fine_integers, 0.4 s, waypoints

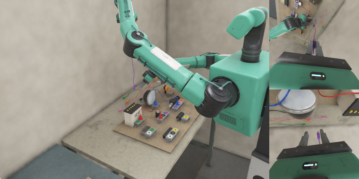R 727 25 1031, 55 29 -78, -47 88 0, 42. L 734 95 1412, 13 -22 -97, 86 51 0, 11. Base. Camera -321 982 1740, 68 -58 -46, -67 -74 -6
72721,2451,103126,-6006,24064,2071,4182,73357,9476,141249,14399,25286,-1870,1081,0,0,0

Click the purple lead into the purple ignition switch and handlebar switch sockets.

74950,5457,103027,-5928,24408,1874,4182,73380,9507,141241,14401,25283,-1869,0,1,3,1
